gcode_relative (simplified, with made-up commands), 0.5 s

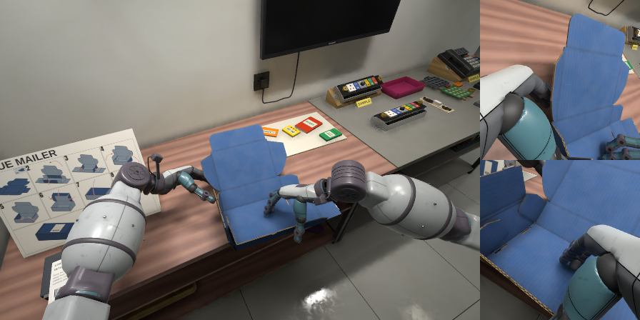R 594 -19 34, -17 37 -91, 97 20 -10, 113, tips 27 -11 153, 30 124 155, 7 121 153. L 771 148 94, -53 -71 -46, -84 38 39, 113, tips 23 6 153, 28 -127 154, 6 -128 155. Base. Camera 276 251 697, 67 -28 -69, -42 -91 -4

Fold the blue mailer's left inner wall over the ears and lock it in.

T1 G91 G1 X0.0 Y0.0 Z0.0 A0.0 B0.0 C0.0 S110.8
T2 G91 G1 X-62.2 Y-2.3 Z21.5 A-0.1 B-17.1 C5.6 S114.4
T2 M100 (index) 1.4 -0.8 -0.4
